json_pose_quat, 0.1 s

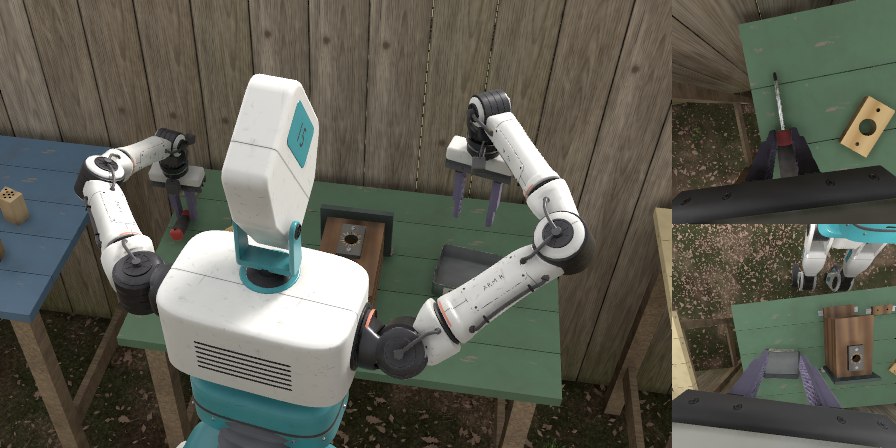R 440 -290 363, 1 0 -100, 12 99 0, 56. L 589 451 28, 12 1 -99, 10 -100 0, 26. Base. Camera -804 -384 1489, 69 21 -69, 30 -95 0
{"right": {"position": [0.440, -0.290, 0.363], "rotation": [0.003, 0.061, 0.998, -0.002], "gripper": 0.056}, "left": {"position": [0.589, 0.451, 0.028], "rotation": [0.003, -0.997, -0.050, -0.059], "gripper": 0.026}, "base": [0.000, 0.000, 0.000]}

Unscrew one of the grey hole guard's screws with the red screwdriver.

{"right": {"position": [0.440, -0.290, 0.364]}, "left": {"position": [0.586, 0.444, 0.059], "rotation": [-0.001, -0.996, -0.063, -0.059], "gripper": 0.000}}
